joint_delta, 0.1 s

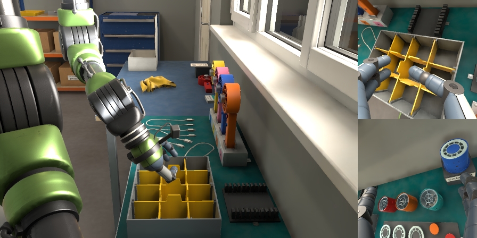R joints 58 10 60 73 -109 19, 469 -440 199, 77 31 -55, 6 -90 -43, 126, tips 0 -75 146, 12 74 147, -12 74 147. L joints -66 -9 94 -28 -60 160, 343 -36 171, 51 44 -74, 24 -90 -37, 28, tips 0 -4 139, 12 -49 146, -12 -50 146. Torso joints 813. Base. Camera 335 -695 592, 2 92 -40, 100 -2 1

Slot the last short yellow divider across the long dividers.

done
